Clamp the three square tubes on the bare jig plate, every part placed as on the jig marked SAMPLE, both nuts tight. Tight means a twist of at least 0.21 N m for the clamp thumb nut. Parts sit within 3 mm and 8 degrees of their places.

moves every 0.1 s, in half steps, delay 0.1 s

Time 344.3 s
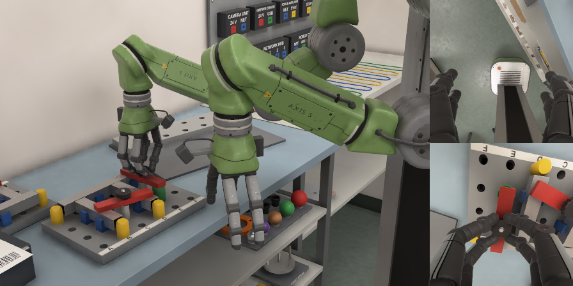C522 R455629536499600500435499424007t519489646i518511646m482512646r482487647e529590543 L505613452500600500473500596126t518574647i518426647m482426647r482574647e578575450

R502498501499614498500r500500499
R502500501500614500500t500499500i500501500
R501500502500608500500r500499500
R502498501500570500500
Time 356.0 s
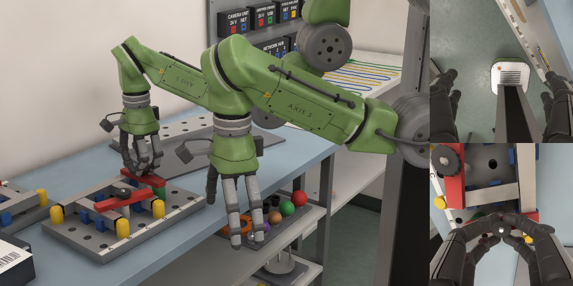C522 R455629536500600500433500574004t519491646i518510645m482509646r482491646e527594543 L505613452500600500473500596126t518574647i518426647m482426647r482574647e578575450

R502494501500500500500i502487494m502484493r502513494
Ri502486494m502484492r502513494
Ri502486494m502484492r502513494
Rt499507497i501492497m501491496r501507497e498488499
Rt500501500i500499500m500499500r500501500
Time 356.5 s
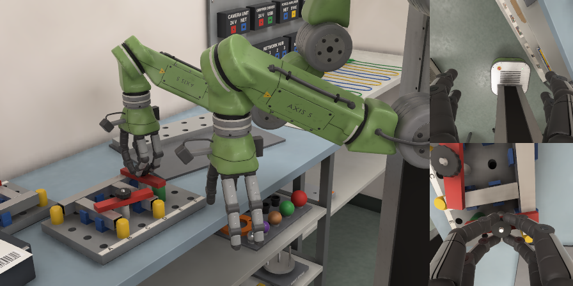C522 R455629537500600500433500574004t519490646i518510646m482509646r482491646e527594543 L505613452500600500473500596126t518574647i518426647m482426647r482574647e578575450

R502494499t500499500i500501500m500501500r500499500
Rt500499500i500501500m500501500r500499500
Rt500499499i500502499m500502499r500499499
Rt500498499i500502499m500502499r500498499
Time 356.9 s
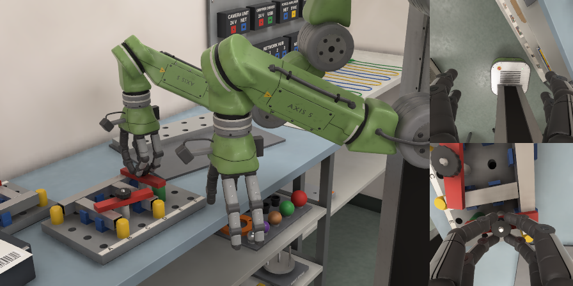C522 R455629537500600500433500574009t519488647i518512646m482511647r482489647e527593543 L505613452500600500473500596126t518574647i518426647m482426647r482574647e578575450

Rt499493499i500508499m500508499r500493499
Rt499493500i500509500m500509500r500492500
Rt499494500m500506500r500491500
Rt500498501i500501501m500502501r500496501
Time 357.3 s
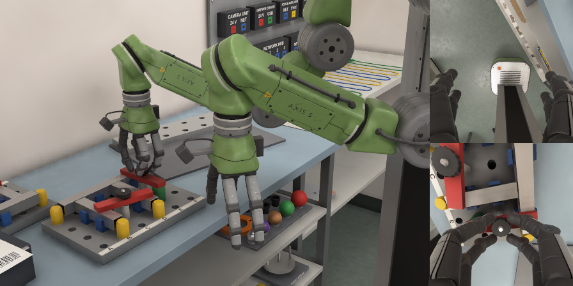C522 R455628537500600500433500574023t518481646i518520646m482519646r482482646e527593543 L505613452500600500473500596126t518574647i518426647m482426647r482574647e578575450

R502500499500480500500r500500501
R502498501500438500500t500501500
R502498501500406500500t500501500
R504498499500394500500
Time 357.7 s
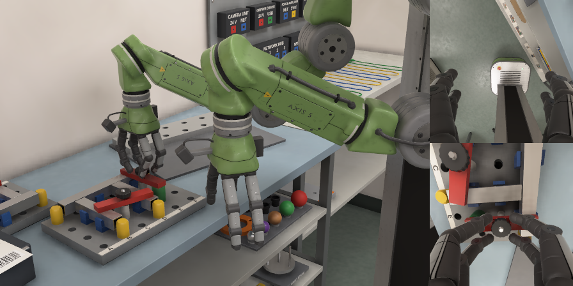C522 R455628537500600500414500551023t518480647i518520646m482519647r482480647e528592543 L505613452500600500473500596126t518574647i518426647m482426647r482574647e578575450

R502498499500392500500
R502500499500392500500
R502500501500394500500
R502498501500394500500
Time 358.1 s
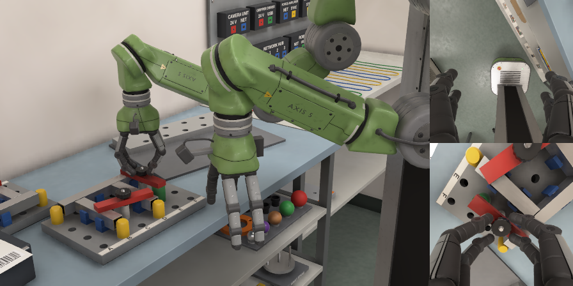C522 R455628536500600500403500474023t518481647i518519646m482519647r482481647e529589543 L505613452500600500473500596126t518574647i518426647m482426647r482574647e578575450

R502498499500392500500
R502498499500392500500
R502498499500392500500
R502498499498394501500
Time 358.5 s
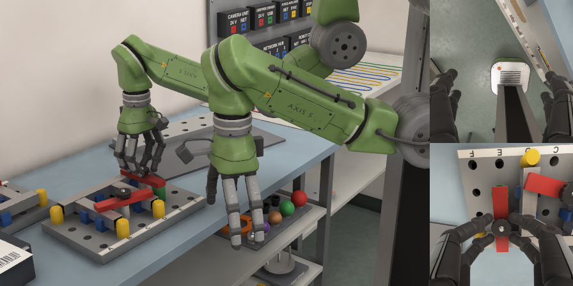C522 R455628537500600500451500413023t518481647i518519646m482519647r482481647e530586543 L505613452500600500473500596126t518574647i518426647m482426647r482574647e578575450

R502500499500394500500
R502500501500394500500
R502502499500392500500
R502502499500392500500
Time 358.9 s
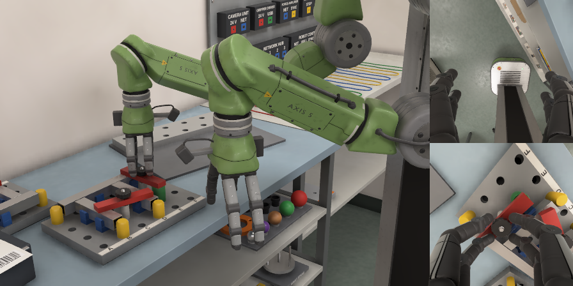C522 R455629537500600500529500404023t518481647i518519646m482519647r482481647e530583543 L505613452500600500473500596126t518574647i518426647m482426647r482574647e578575450

R502500499500414500500
R502500501501456502500
hold
R502498499500498500500
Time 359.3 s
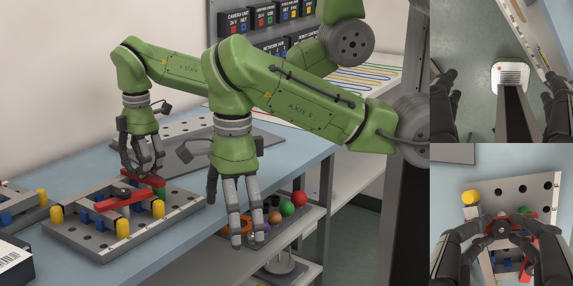C522 R455629537500600500571500430023t518481647i518519646m482519647r482481647e531582543 L505613452500600500473500596126t518574647i518426647m482426647r482574647e578575450

R502498499
hold
Rt500505500i500495500m500494500r500506500
hold
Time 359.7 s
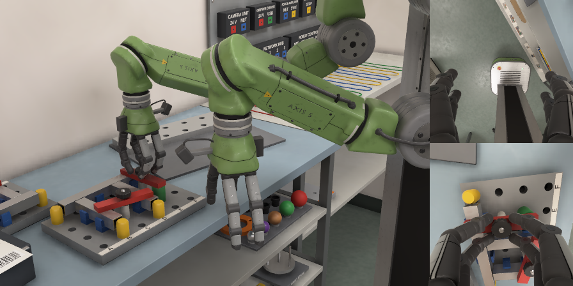C522 R455629537500600500571500430021t518482647i518519647m482518647r482482647e531582543 L505613452500600500473500596126t518574647i518426647m482426647r482574647e578575450

Rt500505500i500495500m500494500r500506500e507476502
Rt500505500i500495500m500494500r500506500
Rt500505500i500495500m500499500r500506500
Rt500505500i500495500r500501499
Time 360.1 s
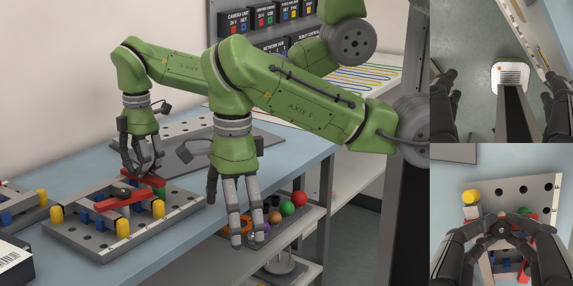C522 R455629537500600500571500430009t518488647i518513647m482513648r482487648e531580543 L505613452500600500473500596126t518574647i518426647m482426647r482574647e578575450

Rt500500499i500494500m500500499
Rt500499499i500494499
Ri500493499
Rt500503499i500495498m500496499r500504499
Rt500509497i500489495m500490496r500512496
Rt500513495i500483491m500483493r500518492
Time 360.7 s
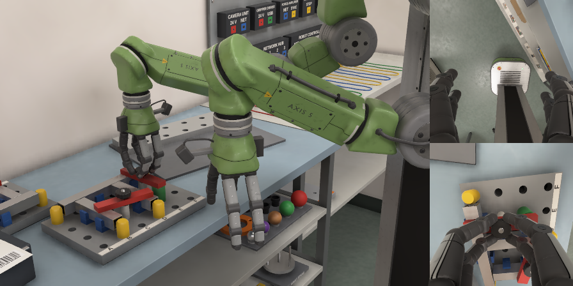C522 R456629536500600500571500430006t518488646i518510648m482513647r482487647e531580543 L505613452500600500473500596126t518574647i518426647m482426647r482574647e578575450

R500498500500520500500t500513495i500481491m500482492r500520491
R502496499500558500500i500481491
R502496499501588502500r500517492
R502496499501600502500t499509496i500485493m500485494r500514494
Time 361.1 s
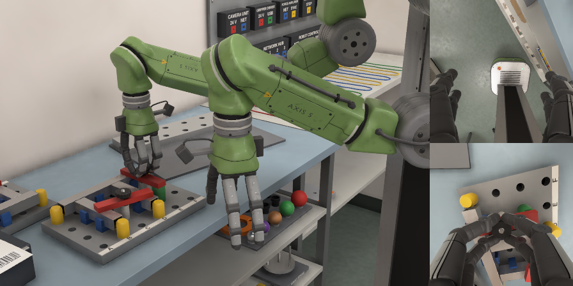C522 R455629536500600500549500413000t519492646i518507646m482511646r482490646e531582543 L505613452500600500473500596126t518574647i518426647m482426647r482574647e578575450

R501496502500602500500t499508496i500484492m500484493r500516493
R501496502500602500500t499509495i500483491m500483492r500516492
R502496501500602500500
R502496501500602500500t499508496r500516492
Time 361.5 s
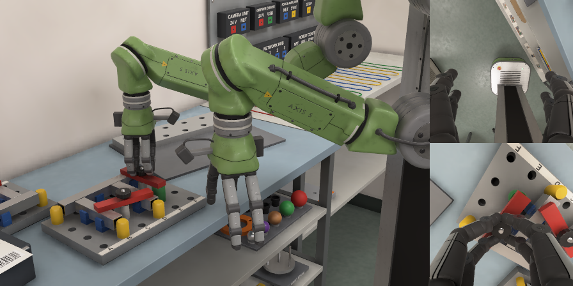C522 R455629536500600500477500403000t520494645i518506646m482511646r482491646e530586543 L505613452500600500473500596126t518574647i518426647m482426647r482574647e578575450

R502496501500584500500
R502496501500546500500
hold
hold
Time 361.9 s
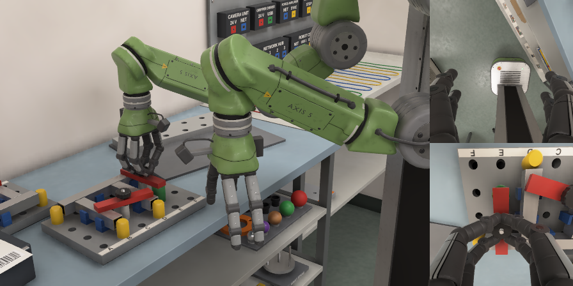C522 R456629536500600500435500424000t519494645i518504645m482511646r482490646e530588543 L505613452500600500473500596126t518574647i518426647m482426647r482574647e578575450

hold
R501494502500534500500
R501494502500562500500
R501494502500548500500
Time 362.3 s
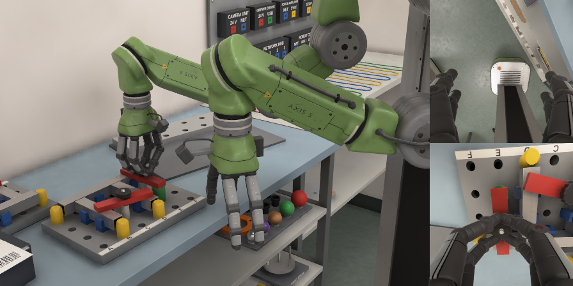C522 R456630536500600500424500435000t519494645i518502644m482512646r482491645e530589543 L505613452500600500473500596126t518574647i518426647m482426647r482574647e578575450

R501494502500520500500t499509496i500488493m500481492r500515493
hold
hold
R499494502498530501500
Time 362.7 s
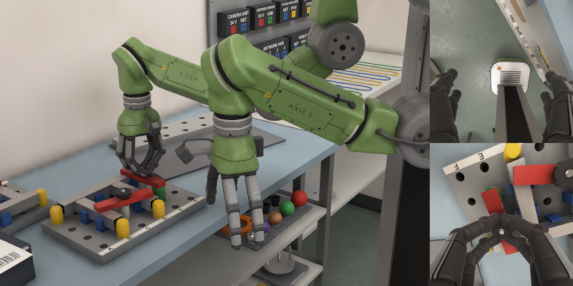C522 R456630536500600501416500445000t519492646i518502645m482512646r482492645e529589543 L505613452500600500473500596126t518574647i518426647m482426647r482574647e578575450

R499494502498554501500t499511495
R501494502500544500500
hold
hold
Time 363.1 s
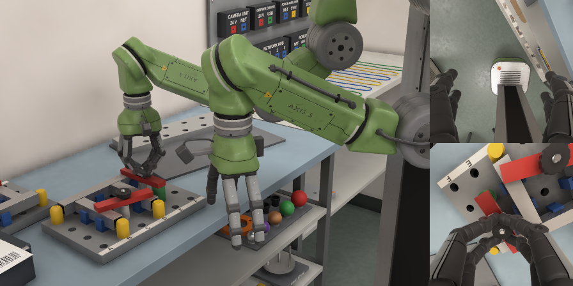C522 R456630536500600500406500467000t519492646i518502645m482512647r482493645e529590543 L505613452500600500473500596126t518574647i518426647m482426647r482574647e578575450

hold
Rt499509495i500490494m500483492r500512494
Rt499501498i500501498m500492496r500503498
Rt499492500i500513501m500503499r500492500
Rt500489501i500517502m500507500r500488501
R499494502i500519503m500506500r500489501
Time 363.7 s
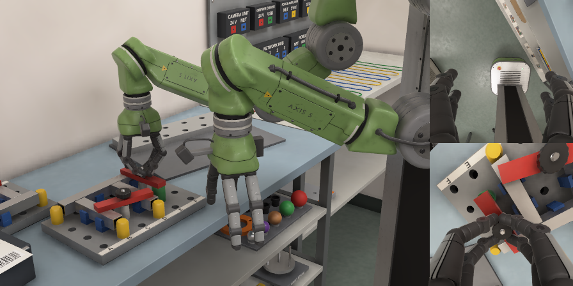C522 R456629536500600500405500468007t518485646i518508644m482516646r482485646e529590543 L505613452500600500473500596126t518574647i518426647m482426647r482574647e578575450

Ri500517502m500505500r500492501
Ri500508501m500502500r500497500
Ri500501500r500500501
R502490499i500497500m500499500r500502500
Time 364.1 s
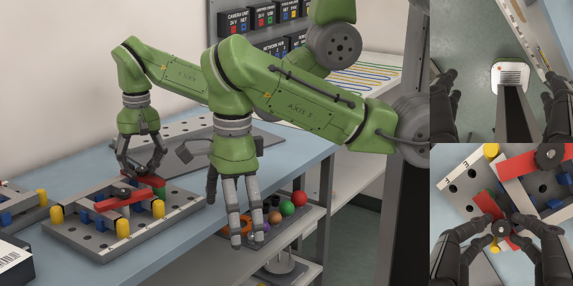C522 R455629537500600500405500469027t519480646i518523647m482520646r482479646e529590543 L505613452500600500473500596126t518574647i518426647m482426647r482574647e578575450

R504476499
R501468489500508500500r500501500
R495468468500520500500i500499500
R489474445500534500500
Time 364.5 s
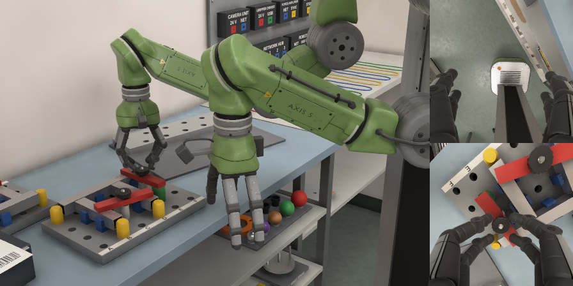C522 R455623534500600500403500476024t519480646i518520647m482520646r482480647e527587542 L505613452500600500473500596126t518574647i518426647m482426647r482574647e578575450

R483486424500548500500
R481496416500554500500
R484504417500552500500
R487510431500544500500
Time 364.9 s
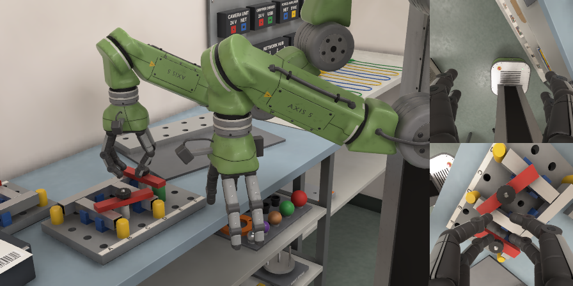C522 R451622517501600501401501513024t519480646i518520647m482520646r482480647e520587536 L505613452500600500473500596126t518574647i518426647m482426647r482574647e578575450

R493516450499532502500
R497516472499520502500
R501508489
hold
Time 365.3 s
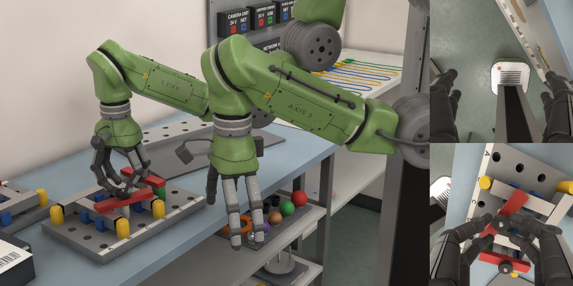C522 R449626509500600501404500529024t519480646i518520647m482520646r482480647e518590533 L505613452500600500473500596126t518574647i518426647m482426647r482574647e578575450

hold
hold
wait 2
R502500501
R502502501
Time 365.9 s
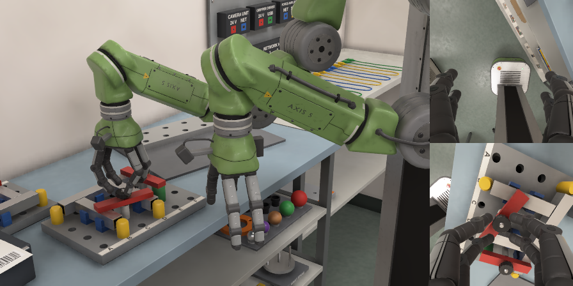C522 R449626509500600500404500529024t519480646i518520647m482520646r482480647e518590533 L505613452500600500473500596126t518574647i518426647m482426647r482574647e578575450

hold
hold
hold
R502506499
R502512499
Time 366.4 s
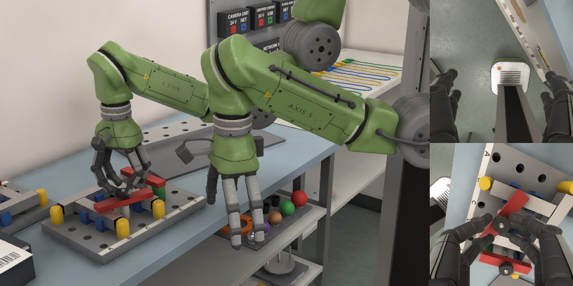C522 R449626509500600500404500529024t519480646i518520647m482520646r482480647e518590533 L505613452500600500473500596126t518574647i518426647m482426647r482574647e578575450

R502514499
R502510501
R502506501
hold
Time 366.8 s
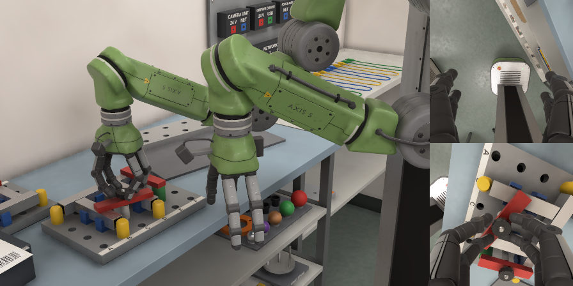C522 R449629509500600500404500529024t519480646i518520647m482520646r482480647e518592533 L505613452500600500473500596126t518574647i518426647m482426647r482574647e578575450

hold
hold
Rt500505500i500495500m500496500r500505500
hold
Ri500495500m500496500r500505500
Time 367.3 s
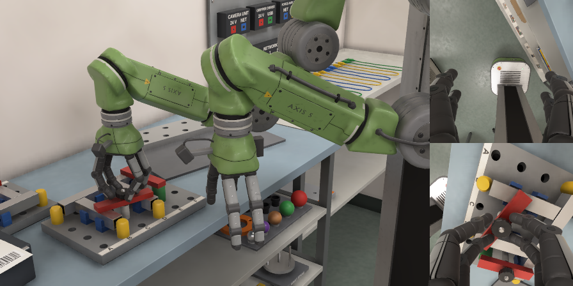C522 R449629509500600500404500529020t519482646i518518647m482518646r482482647e518592533 L505613452500600500473500596126t518574647i518426647m482426647r482574647e578575450

Rt500505500i500495500m500496500r500506500
Rt500505500i500495500m500496500r500505500
Rt500502500i500495500m500496500r500506500
Rt500499500i500500499m500495501r500506500
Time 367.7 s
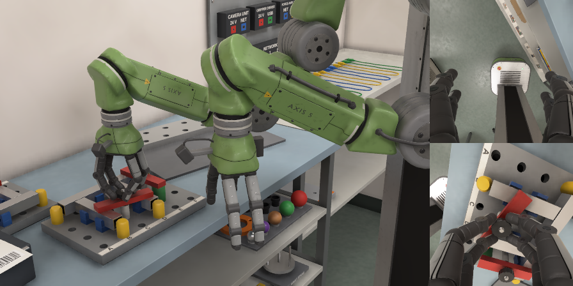C522 R449629509500600500404500529011t519487647i518514647m482514647r482488647e518592533 L505613452500600500473500596126t518574647i518426647m482426647r482574647e578575450

Rt500504499i500495498m500496499r500505498
Rt500509497i500488495m500491496r500511495
Rt500511495i500485494m500489494r500513493
R501498502500474500500t499509496
R501496502500428500500t499508496i500486494m500490495r500513494
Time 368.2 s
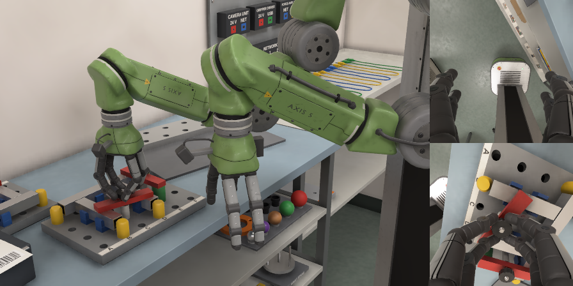C522 R449629509500600500404500527006t519490646i518512646m482510645r482491646e518592533 L505613452500600500473500596126t518574647i518426647m482426647r482574647e578575450

R502496499500396500500t499509496i500484493m500489495r500514493
R502496499498386501500t498510496i500482492m500490495r500514493
R502496499498384501500i500482492m500490495r500515493
R504496499500382500500
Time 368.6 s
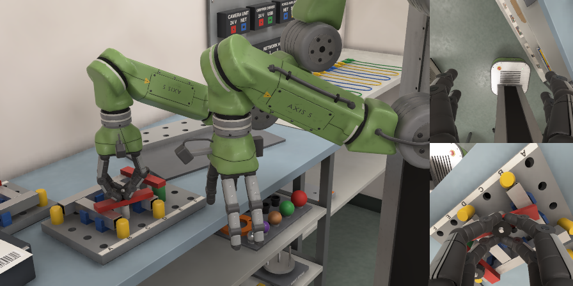C522 R449630509500600500411500455000t521496643i518512646m482503643r482493645e519590533 L505613452500600500473500596126t518574647i518426647m482426647r482574647e578575450

R504494501501382502500t497504498i500480492m500493497r500516493
R506494500500382500500
R506494500500380500500
R506500500500380500500t496497502i500477490m500496498r500522490
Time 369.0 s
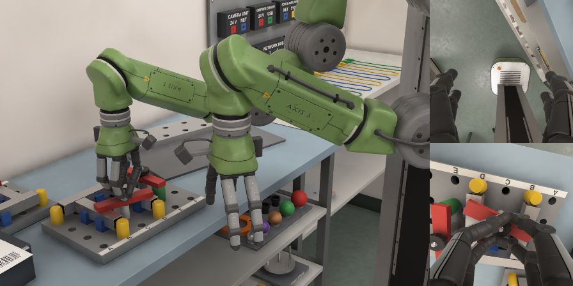C522 R448629509499600500475500403000t522506639i518513647m482497641r482490646e519587533 L505613452500600500473500596126t518574647i518426647m482426647r482574647e578575450

R507504502500380500500
R505508505501382498500t498498502r500520491
R504508507501382498500
R504510505502382499500
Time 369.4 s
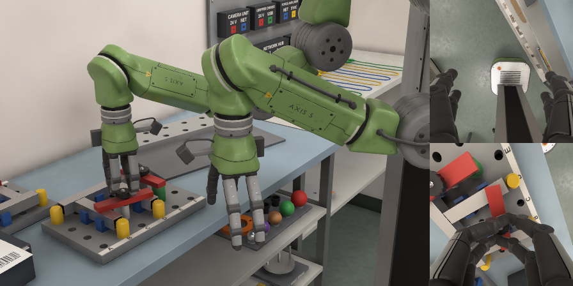C522 R449628509499600500559500419000t519505639i518512647m482497641r482490647e520584534 L505613452500600500473500596126t518574647i518426647m482426647r482574647e578575450

R505510503500384500500
R504510501499384498500
R502510501501382498500
R504510501502382499500
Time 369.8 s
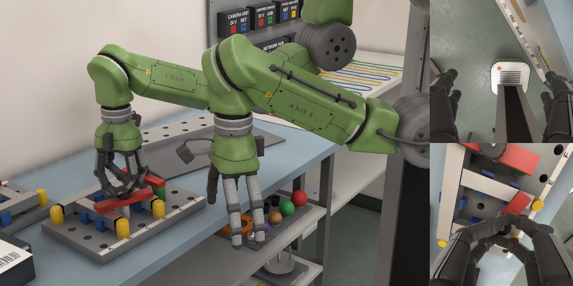C522 R449628509500600499600500491000t518505639i518512648m482497640r482489648e520581534 L505613452500600500473500596126t518574647i518426647m482426647r482574647e578575450

R503508503500384500500
R505508503500384500500
R505508503500384500500r500523489
R505508503500382500500
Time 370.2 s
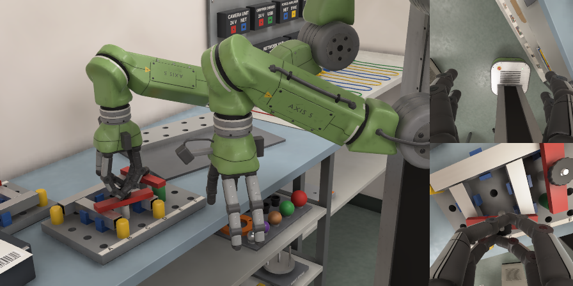C522 R449628509500600500571500570000t518505639i518512648m482497640r482489648e521577534 L505613452500600500473500596126t518574647i518426647m482426647r482574647e578575450

R505508503499384498500
R503508503500384500500
R502508501500384500500
R502508501502384499500
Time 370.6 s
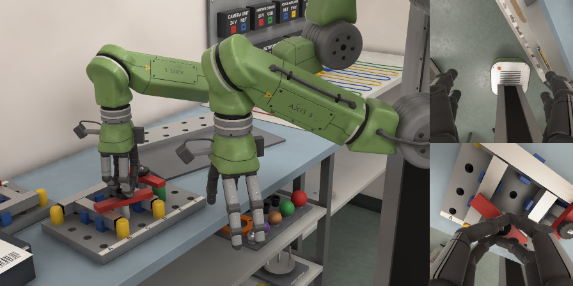C522 R449628509500600500493500600000t518504639i518512648m482497640r482489648e522574534 L505613452500600500473500596126t518574647i518426647m482426647r482574647e578575450

R503508503499410498500
R503508503499454498500
hold
hold
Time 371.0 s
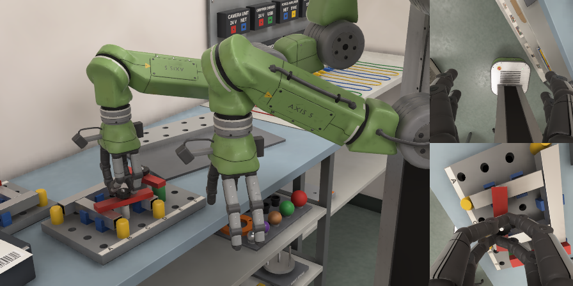C522 R449628509500600500444500583000t518504640i518512648m482497640r482489648e522572534 L505613452500600500473500596126t518574647i518426647m482426647r482574647e578575450

Rt500499502m500496499
Rt500493504i500486493m500502502r500515493
Rt500482506i500499497m500515505r500500497
Rt500475507i500509499m500523506r500490499
Rt500476507i500510499m500523506r500490499
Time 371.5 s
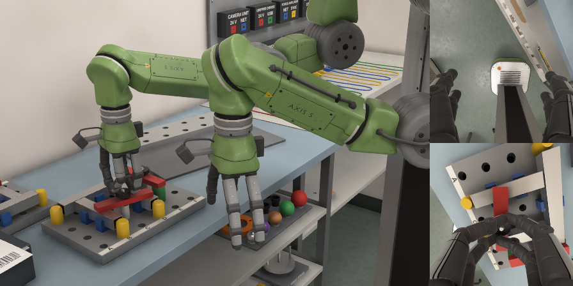C522 R449627509500600500444500583000t518497641i518512646m482503642r482487646e521572534 L505613452500600500473500596126t518574647i518426647m482426647r482574647e578575450

Rt500477506m500523506r500489500
Rt500490502m500522506r500495500
Rt500498500i500502500m500524507
Rm500526507
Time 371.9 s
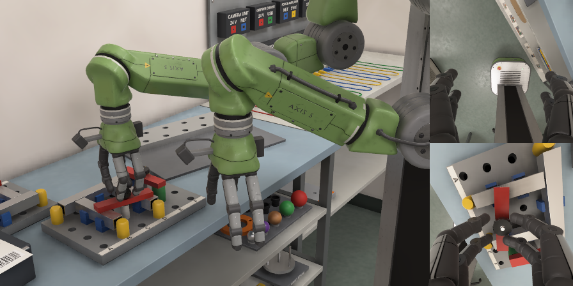C522 R449627508500600500444500583029t518476647i518521646m482510642r482478647e521572534 L505613452500600500473500596126t518574647i518426647m482426647r482574647e578575450

Rt500502500m500528507
R500512508m500529507
Rt500501500m500529507
Rm500509502
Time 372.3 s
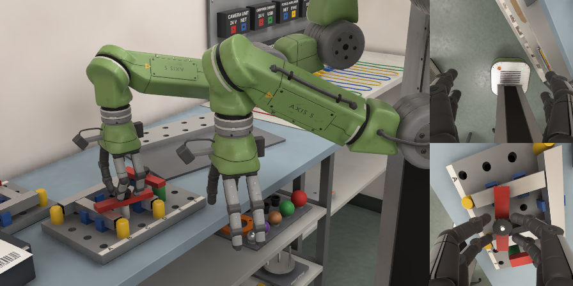C522 R449629509501600500444500583028t518478647i518522646m482536649r482478647e521572534 L505613452500600500473500596126t518574647i518426647m482426647r482574647e578575450

Rm500489499
Rm500484498
R506496498
R506496498m500494498
